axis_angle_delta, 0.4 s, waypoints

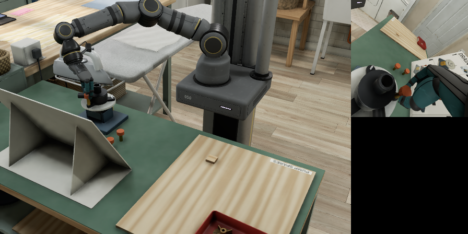R 466 -279 134, 0 0 -100, 42 91 0, 10, tips 12 23 104, 13 55 105, 5 37 59. Base. Camera 1377 570 811, -74 -41 -53, -49 87 1

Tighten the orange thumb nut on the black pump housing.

position: 0.0 0.0 0.1; rotation: 0.00 0.00 -1.00 54.1; gripper: 0.0; thumb: 0.2 1.3 -0.4; index: 0.1 -1.3 -0.4; middle: 0.0 0.0 -0.3
base: 0.0 -0.1 0.0
